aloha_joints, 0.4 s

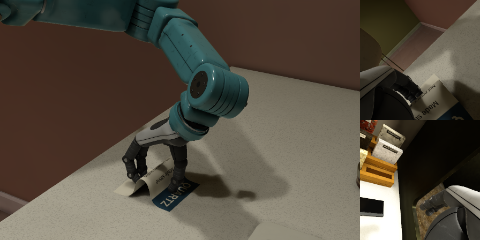R joints 113 5 -95 95 -110 86 -88, 483 52 214, 0 0 -100, 100 0 0, 96, tips 15 -12 123, 21 106 124, 4 106 125. L joints -49 69 42 109 99 -108 -136, 176 483 16, -1 -1 -100, 79 61 -1, 45, tips 15 -20 124, 21 -79 125, 4 -81 125. Torso joints 344. Camera 855 221 470, -83 36 -42, 39 92 3
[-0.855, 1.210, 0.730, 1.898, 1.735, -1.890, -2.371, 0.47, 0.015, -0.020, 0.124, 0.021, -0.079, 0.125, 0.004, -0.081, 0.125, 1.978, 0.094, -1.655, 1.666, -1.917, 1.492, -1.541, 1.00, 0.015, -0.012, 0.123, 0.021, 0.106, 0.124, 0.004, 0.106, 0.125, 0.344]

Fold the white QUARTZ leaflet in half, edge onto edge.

[-0.854, 1.208, 0.741, 1.902, 1.740, -1.903, -2.367, 0.34, 0.015, -0.026, 0.124, 0.021, -0.072, 0.125, 0.004, -0.073, 0.125, 1.977, 0.094, -1.655, 1.666, -1.918, 1.492, -1.541, 1.00, 0.015, -0.012, 0.123, 0.021, 0.106, 0.124, 0.004, 0.106, 0.125, 0.344]
